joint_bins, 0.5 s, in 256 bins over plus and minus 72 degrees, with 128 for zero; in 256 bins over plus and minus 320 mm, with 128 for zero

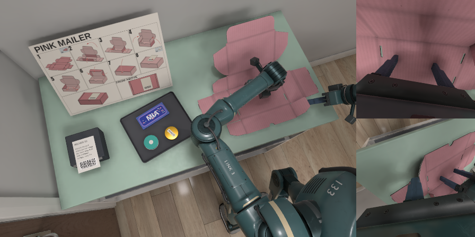R joints 62 66 -73 127 -104 57 -121, 404 -161 43, 27 46 -85, -7 89 46, 0. L joints 81 17 -89 84 -103 85 -116, 501 30 16, 9 -1 -100, -6 -100 0, 88. Torso joints 373. Base. Camera 188 422 958, 29 -7 -95, -25 -97 0

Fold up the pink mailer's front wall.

118 137 133 123 157 106 104 46 128 128 128 128 128 128 128 204 128 128 128 128
